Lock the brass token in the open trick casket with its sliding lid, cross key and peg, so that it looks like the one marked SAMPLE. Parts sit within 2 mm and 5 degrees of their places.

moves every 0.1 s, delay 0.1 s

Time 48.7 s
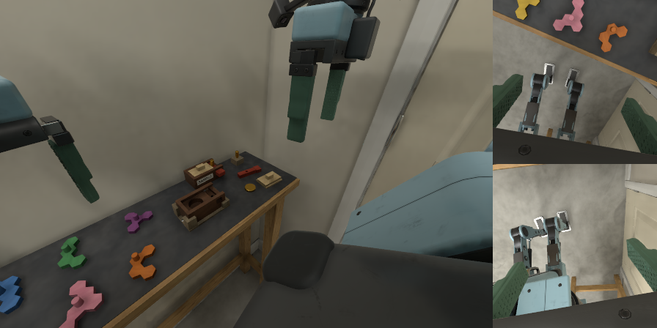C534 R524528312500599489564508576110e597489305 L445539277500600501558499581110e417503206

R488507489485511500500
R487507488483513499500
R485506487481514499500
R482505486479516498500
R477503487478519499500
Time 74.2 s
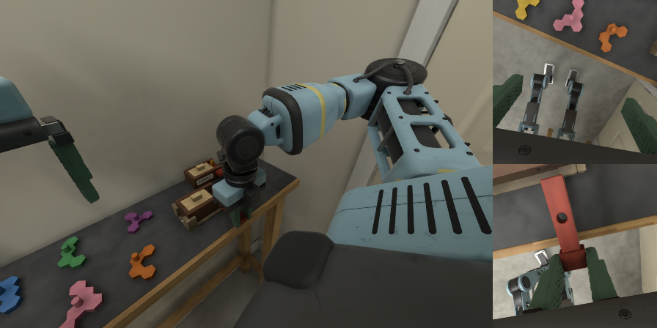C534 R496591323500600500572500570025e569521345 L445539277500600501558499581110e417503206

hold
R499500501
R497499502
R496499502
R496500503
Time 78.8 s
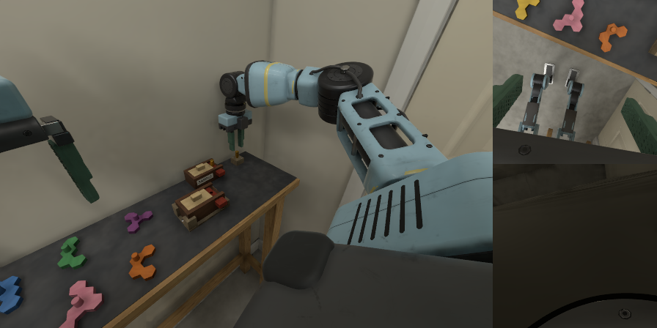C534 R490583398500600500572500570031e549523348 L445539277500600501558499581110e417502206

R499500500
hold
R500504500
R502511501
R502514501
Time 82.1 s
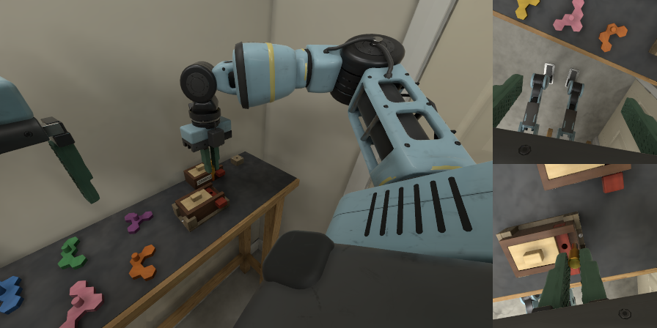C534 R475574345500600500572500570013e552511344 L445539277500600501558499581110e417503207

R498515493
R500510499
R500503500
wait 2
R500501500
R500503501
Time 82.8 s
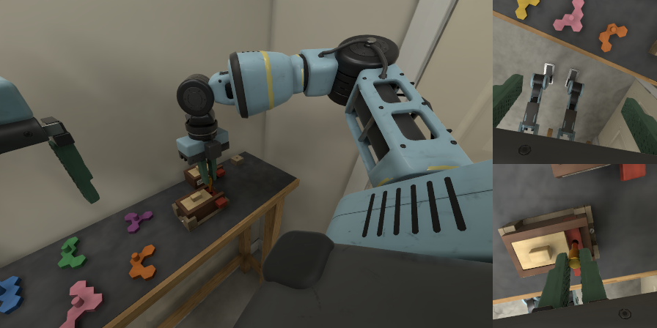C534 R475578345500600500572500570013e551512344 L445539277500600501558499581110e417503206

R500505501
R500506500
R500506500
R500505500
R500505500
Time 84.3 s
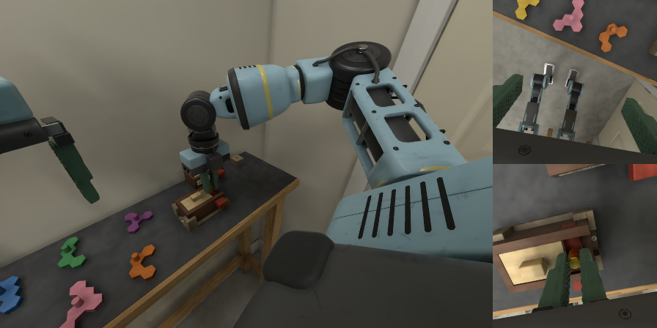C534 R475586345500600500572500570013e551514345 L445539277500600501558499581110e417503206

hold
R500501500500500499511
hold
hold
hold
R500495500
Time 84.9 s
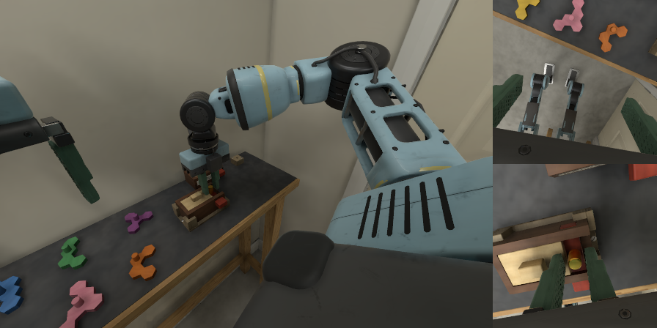C534 R475586345501600500572500570024e550514345 L445539277500600501558499581110e417503206

R500488500
R501479499500500500508
R503473496
R506472494500500500515
R508474492e511496497
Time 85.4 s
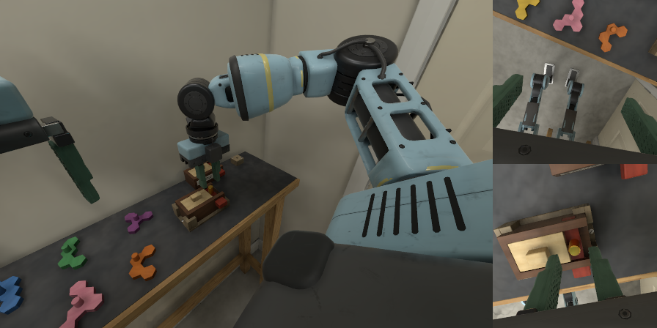C534 R476576344500600500572500570038e553511343 L445539277500600501558499581110e417503206

R508479492500500500504
R507484493
R504490495
R502496498
hold
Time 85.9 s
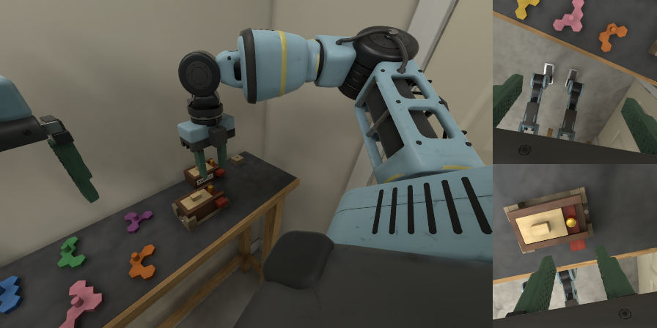C534 R479567340500600500572500570045e556509342 L445539277500600501558499581110e417502206

hold
hold
hold
hold
hold
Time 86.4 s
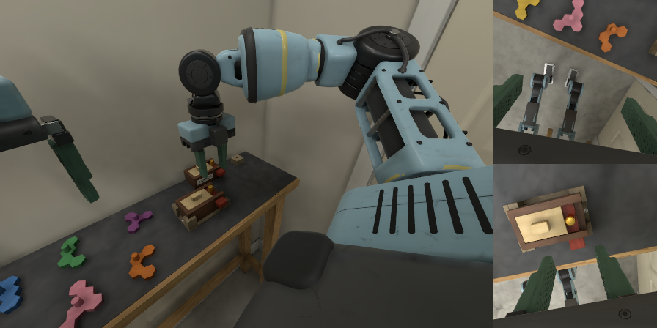C534 R480567340500600500572500570045e556509342 L445539277500600501558499581110e417502206

hold
hold
hold
hold
hold
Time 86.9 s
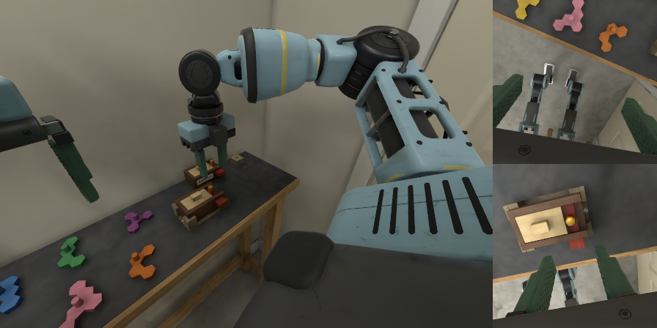C534 R480567340500600500572500570045e556509342 L445539277500600501558499581110e417502206

done
